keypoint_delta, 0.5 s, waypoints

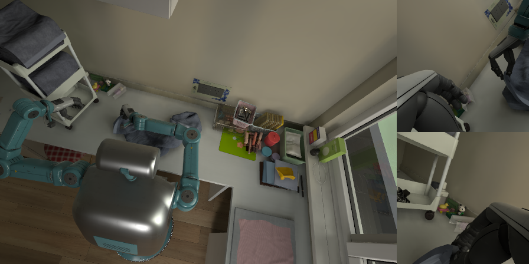R -306 1057 641, -49 86 14, -28 -31 91, 1, tips 13 33 125, 22 49 125, 7 49 127. L -492 912 550, 8 99 15, -51 17 -84, 54, tips 15 -12 124, 21 -81 125, 4 -82 125. Camera 1928, 13 88 46, 99 -15 0

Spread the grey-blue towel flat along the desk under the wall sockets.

R464581551487494493491499486t504512495i499499497m498503497 L500500499498501498503499505t500500500i500500500m501500500
